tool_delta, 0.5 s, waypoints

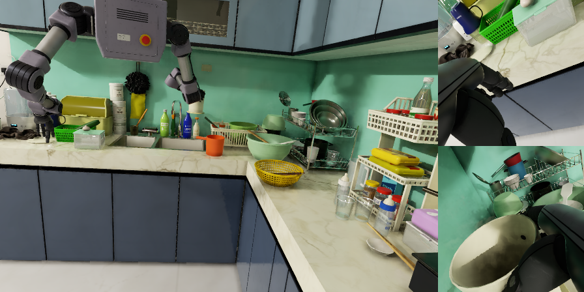R -162 146 1949, 26 52 82, 96 -1 -30, 96, tips 15 -4 125, 27 117 116, 5 113 123, -16 110 120, -40 105 101. L -854 382 1334, 0 100 0, 41 0 -91, 96, tips 15 12 123, 26 -105 124, 5 -106 125, -16 -106 122, -40 -102 103. Base. Camera 1349, 2 26 97, 100 -8 0

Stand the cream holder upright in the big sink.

R454500528500500500493t502543500i506490504m498480503r497489503l500500500 L501500554 B500500500
